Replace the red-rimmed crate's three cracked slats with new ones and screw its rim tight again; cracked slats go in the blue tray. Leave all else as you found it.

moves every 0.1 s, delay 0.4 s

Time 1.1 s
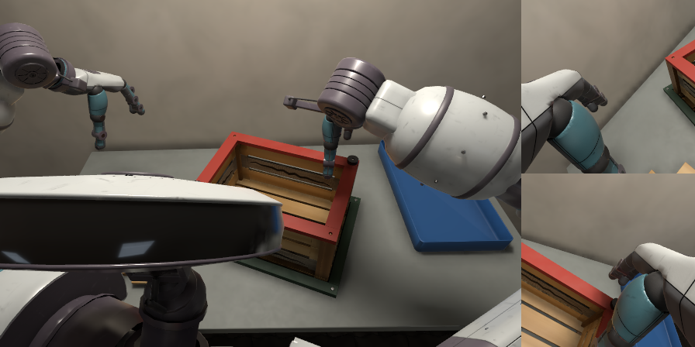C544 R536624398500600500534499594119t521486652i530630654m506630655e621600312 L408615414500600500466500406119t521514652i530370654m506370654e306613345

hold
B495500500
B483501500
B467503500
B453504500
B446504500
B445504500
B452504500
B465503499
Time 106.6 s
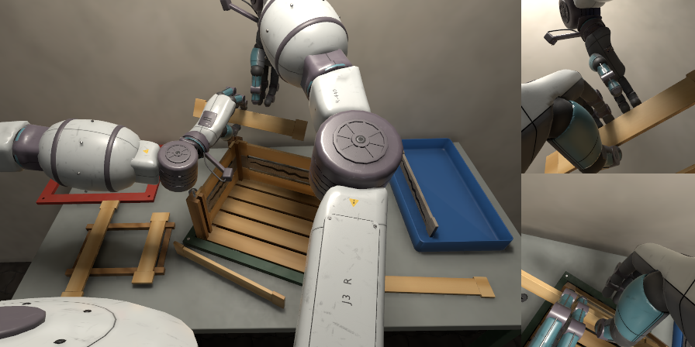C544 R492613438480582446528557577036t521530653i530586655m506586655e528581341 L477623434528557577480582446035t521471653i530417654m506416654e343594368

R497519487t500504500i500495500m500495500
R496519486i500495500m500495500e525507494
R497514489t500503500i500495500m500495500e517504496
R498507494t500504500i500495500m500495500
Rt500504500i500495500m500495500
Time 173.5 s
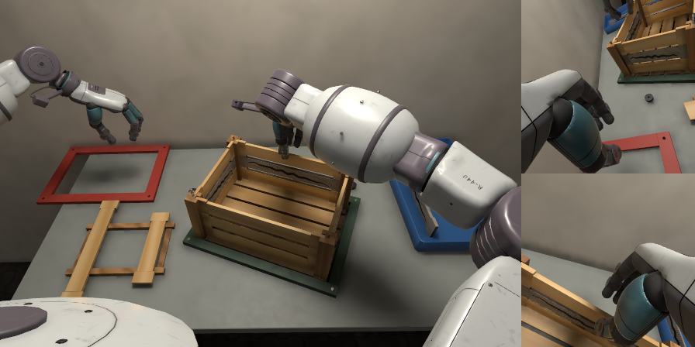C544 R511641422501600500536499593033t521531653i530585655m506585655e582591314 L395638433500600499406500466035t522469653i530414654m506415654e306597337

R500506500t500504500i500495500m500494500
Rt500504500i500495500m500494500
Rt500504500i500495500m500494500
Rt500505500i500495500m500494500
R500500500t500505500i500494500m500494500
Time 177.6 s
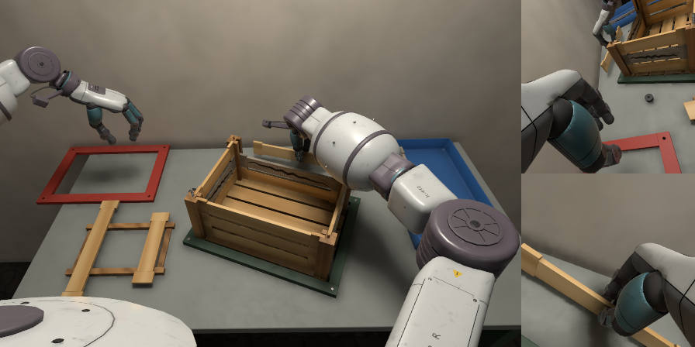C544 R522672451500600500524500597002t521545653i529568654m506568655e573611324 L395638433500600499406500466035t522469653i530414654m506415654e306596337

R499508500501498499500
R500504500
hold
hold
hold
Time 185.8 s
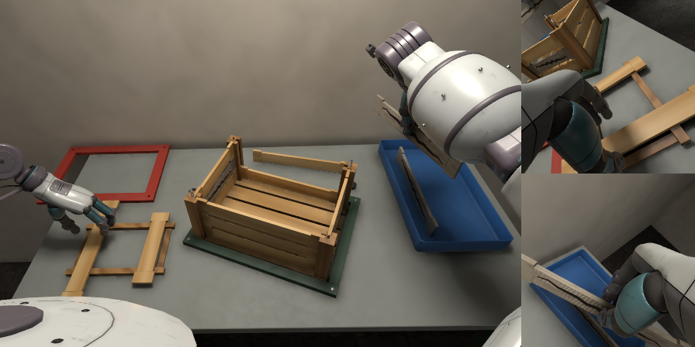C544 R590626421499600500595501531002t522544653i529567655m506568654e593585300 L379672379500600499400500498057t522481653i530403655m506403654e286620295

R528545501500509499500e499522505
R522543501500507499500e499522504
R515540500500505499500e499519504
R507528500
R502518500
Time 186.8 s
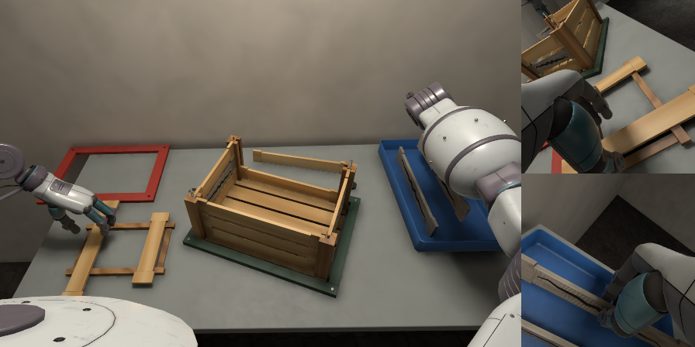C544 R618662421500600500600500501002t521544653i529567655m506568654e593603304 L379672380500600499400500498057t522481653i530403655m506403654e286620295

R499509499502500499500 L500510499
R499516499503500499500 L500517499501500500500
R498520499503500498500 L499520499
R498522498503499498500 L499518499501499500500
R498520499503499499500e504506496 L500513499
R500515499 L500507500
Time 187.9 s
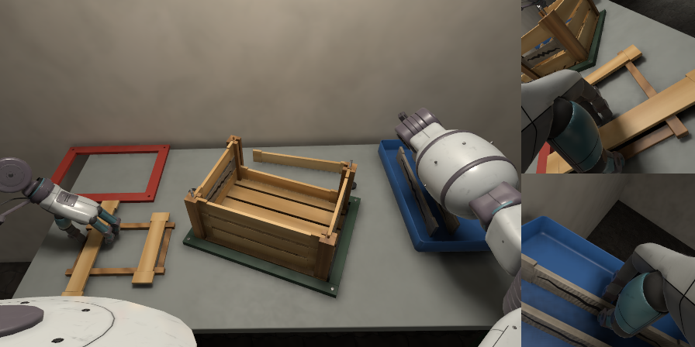C544 R617675420503600506600497502002t521544653i529567655m506568654e596609301 L379682379500600500400500497057t522481653i530403655m506403654e285621294

Rt502513496i500490496m500496498 Lt500497500i500502500m500501500
Rt501504499i500497499m500499500 Lt500494500i500505500m500505500
Rt500499500i500501500m500501500
Lt500496500i500505500m500505500
Ri500501500m500501500 Lt500497500i500505500m500505500
Rt500499500i500501500m500501500 Lt500497500i500505500
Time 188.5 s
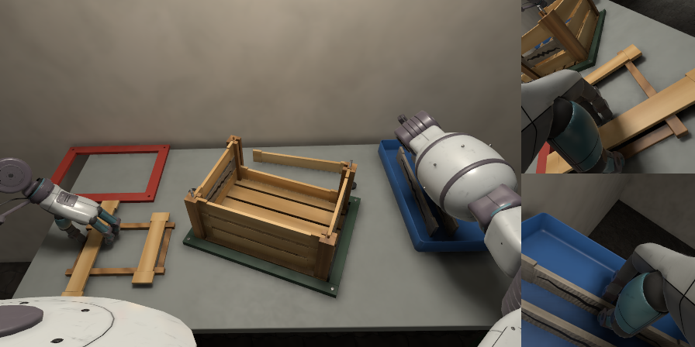C544 R617677420503600506600497502003t522544653i530567655m506568654e596609301 L379682379500600500400500497055t522479653i530404655m506403654e285621294

Rt500497500i500503500m500503500 Lt500497500i500505500m500504500
Rt500493500i500508499m500508500 Lt500497500i500505500m500504500
Rt500491500i500512499m500511500 Lt500497500i500505500m500504500
Rt500489500i500513500m500512500 Lt500501500i500499500m500504500
Ri500511500m500510500 Lt500499500i500501500m500499500
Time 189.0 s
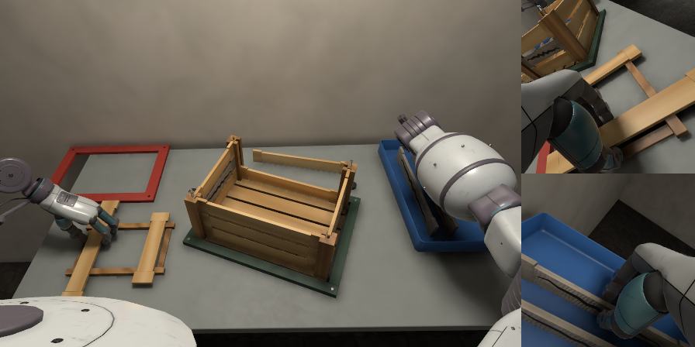C544 R617677420503600506600497502007t521542653i530569655m506570655e596609301 L379682379500600500400500497041t522473653i530412655m506411654e285621294

Ri500506500 Lt500492499i500505499m500501500
Rt500499500 Lt501485497i500510498m500503499
Rt500501500 Lt501482496i500512497m500506498
L500499500
L500494500t501483496i499513497m500507498
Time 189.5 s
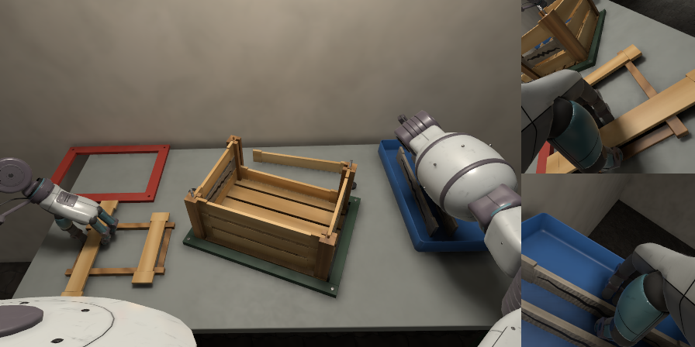C544 R617677420503600506600497502035t521529653i530585655m506585654e596609301 L379682379500600500400500497039t522473653i530415655m506414654e285621294

L500486500
R500494500 L500475500
R500487500 L500465501
R500477500 L500460500
R499470500 L500459500
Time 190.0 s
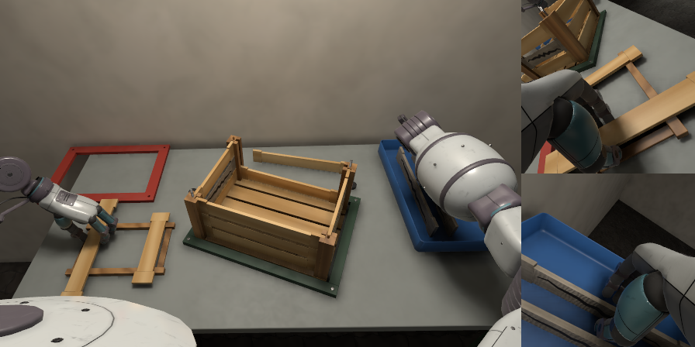C544 R617677420503600506600497502036t521530653i530586654m506586654e596609301 L379680379500600500400500497035t522471653i530416655m505415654e285621294

R496463500500499500500e500482500 L501459500
R491458501499498500500e498478500 L501459501
R485454501499496501500e498476500 L500459501
R480451502499494502500e498477499 L500459501
R478449502499494503500e496476501 L503461502500499499500
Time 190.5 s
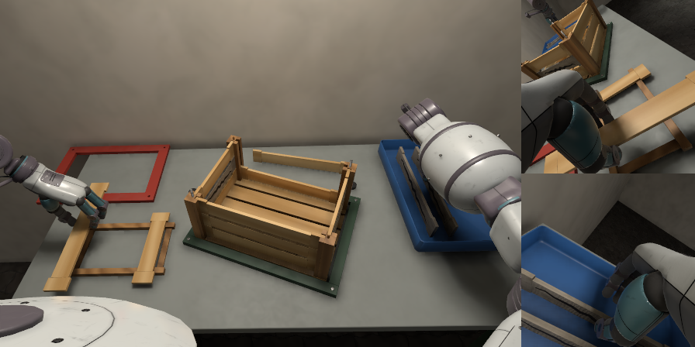C544 R617667420503600506600497502036t521530653i530586654m506586655e596606301 L379661379500600501400500497035t522471653i529416655m505416654e285621294

R477448503499494503500 L509462506500496498500
R477450503498493502500 L518470511501492497500
R477451503498493502500 L528477517502488495500
R474452504498493503500e489477505 L536483522503485494500
R470455504498492504500e488475504 L541486525504482493500
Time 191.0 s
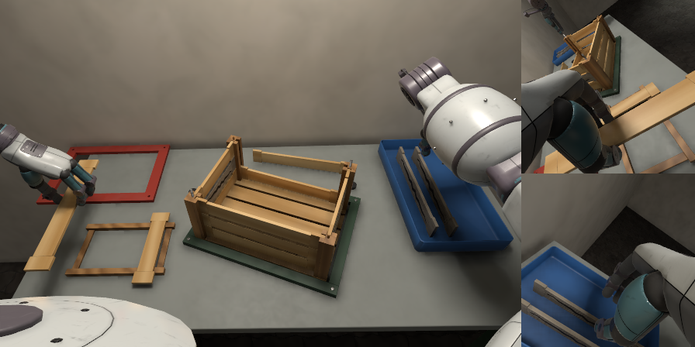C544 R608641421500600505599500510036t521530653i530586654m506586655e595594300 L380640380501600501400501496035t522471653i529416655m505416654e287618299

R463460505498490504500 L544487526504481492500
R458466505497488504500 L545487526505481491500
R453477506496486504500 L546489526506481490500
R449485506496486504500e485492512 L546490527506481490500
R446493507496485505500e485494512 L545491526508482490500
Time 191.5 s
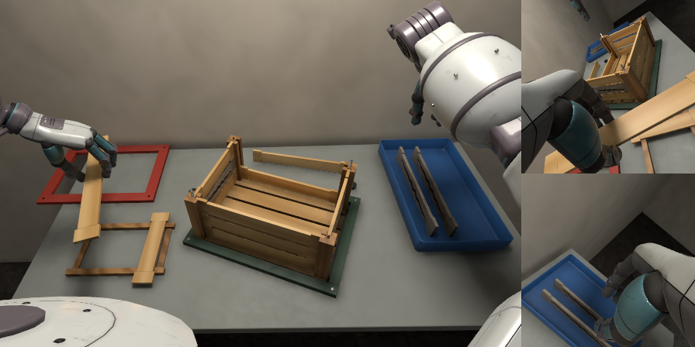C544 R593617423494600502597505524036t521530653i530586654m506586655e590583303 L398629390510599506405511471035t521471653i529416655m505416654e289613308

R446497507496485505500e484497514 L545493526509483490500
R448499506496486505500e484501515 L544495524511484489500
R450501506496486505500e484501515 L543497523512485489500e515491525
R452500506497487505500e483500514 L541499521513487489500e516494528
R454500506497488504500e482500514 L539501520513488490500e518496530
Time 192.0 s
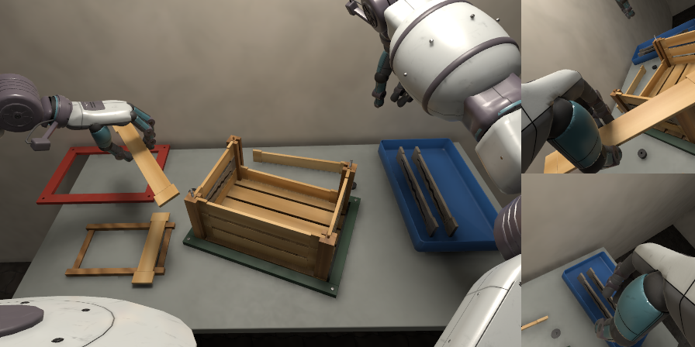C544 R567607427488599493587514547036t521530653i530586654m506586655e583577309 L422623404521596520422529444035t521471653i529416655m505416654e295604319

R456500505497488504500e482499514 L538501519514489490500
R457500505497488504500 L537503519515490490500
R458501505497488504500 L537504519516490490500
R455502506496488504500 L540505520517489489500
R451503507496487504500 L543507523519488488500
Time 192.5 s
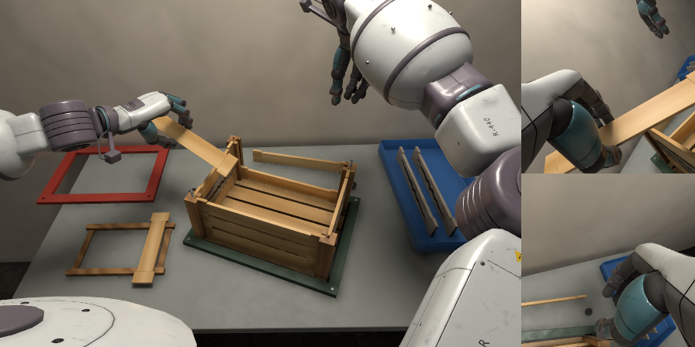C544 R541607430483597483572524565036t521530653i530586654m506586655e574577317 L444621416530585544446553435035t521471653i529416655m505416654e304598333

R447504507496486504500e469500519 L543508523520489489500
R445505507495485504500 L540508521519490490500
R447505506495486503500 L531505516515492491500e544514534
R451506505496487503500 L521504510511494494500e532506523
R462504504497490502500 L511502505507497497500e521499513
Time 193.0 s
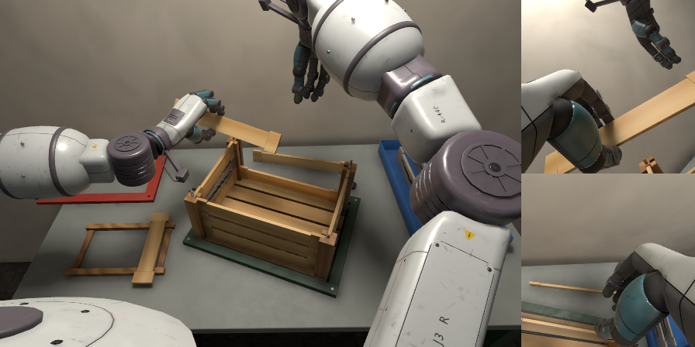C544 R517608433482594472554533578036t521530653i530586654m506586655e562578326 L465622428533562571471579446035t521471653i529416655m505416654e321601353

R475503502498493502500 Le508500505
R487502501499496501500
hold
R499501500
hold
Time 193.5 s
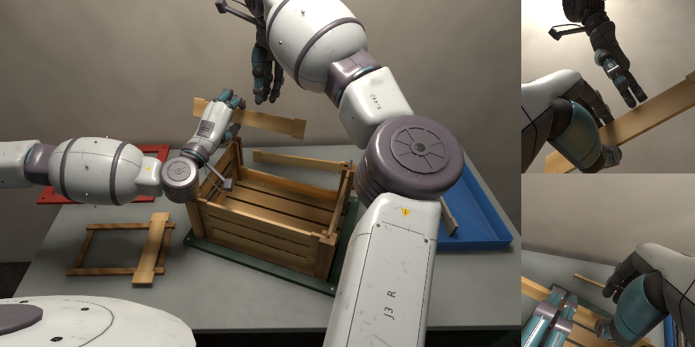C544 R493611436485591461533542585036t521530653i530586654m506586655e545579335 L477623434532542585486591460035t521471653i529416655m505416654e341606368

hold
R499503499t500504500i500497500m499496500
R499508496t500505500i500496500m499495500
R498516493i500496500m500495500
R497522491t500504500i500495500m500495500
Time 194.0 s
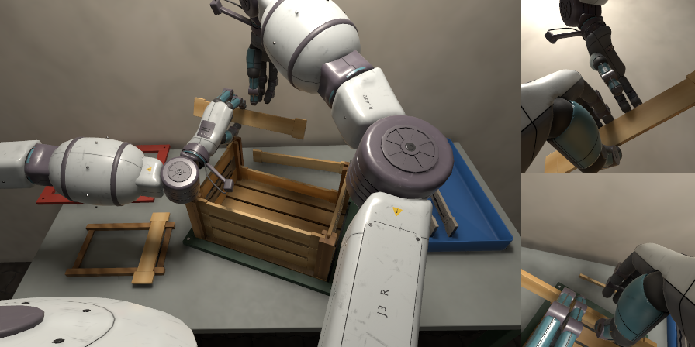C544 R492611437485591460531542585036t521530653i530586654m506586655e542580336 L477623434532542585485591460035t521471653i529416655m505416654e342606368

R497522491t500504500i500496500m500495500
R498518493i500495500m500495500
R498511495t500504500i500495500m500495500
Rt500504500i500495500m500495500
Rt500504500i500495500m500495500
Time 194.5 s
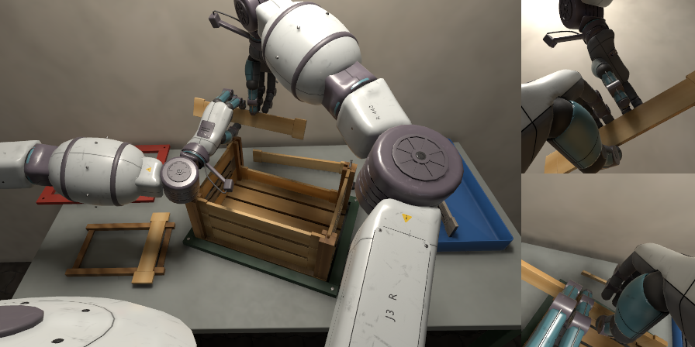C544 R490618434485591461531542585024t522536653i530581654m506580655e546583336 L477623434532542585485591460035t521471653i529416655m505416654e342606368

Rt500504500i500495500m500495500
Rt500504500i500495500m500495500
Rt499504500i500495500m500494500
Rt499504500i500495500m500499500
Rt500499500
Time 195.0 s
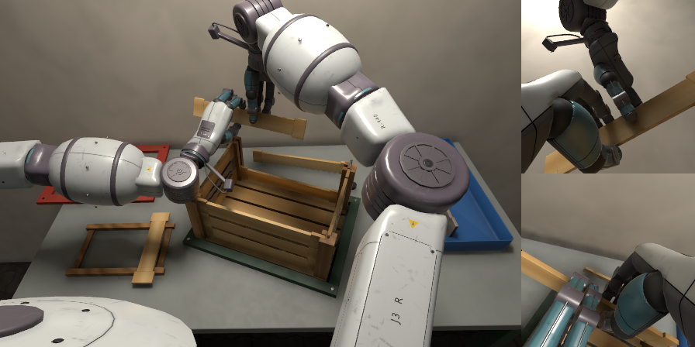C544 R490622432485591461531542585012t522541653i530574655m506573655e549587335 L477623434532542585485591460035t521471653i529416655m505416654e342606368

Rt501508498i500496498m500497498
Rt501514495i500492496m501493497
Rt502519493i500489495m501493497
hold
Rm500493497 Li500511497m501505499
Lt501492499i500505499m500502500
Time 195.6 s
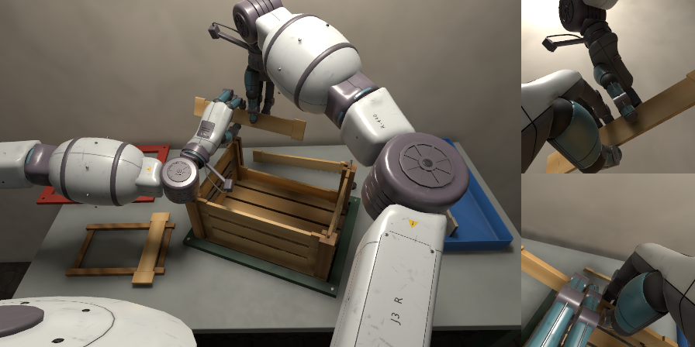C544 R490622432485591461531542585005t522543654i530568655m506569655e549587335 L477623434532542585485591460035t521471653i529417655m505416654e342606368

L500500499t500501500i500501500m500501500
L500499498i500499500m500500499
Lt500501500m500499500
L498498495i500499500m500499500
L496495490t500501500i500499500m500498500
L494491482t500505500i500494500m500494500
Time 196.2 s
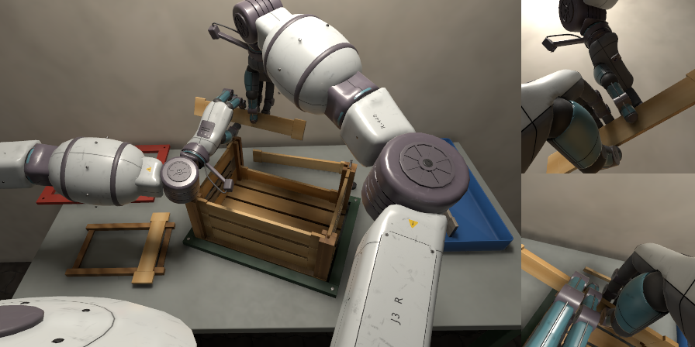C544 R490622432485591461531542585002t522545653i530568654m506568655e549587335 L477623434532542585485591460036t521472653i529416655m505415655e342606368

L491487474t500508500i500490500m500491500
R503500499501501500500e504497497 L486486472497501501500t500509500i500489500m500490500
R506499497502501500500 L480488478493502504500t500505500
R513498493506500498500 L472493489487505507500
R521498489509500496500 L465499499481507510500
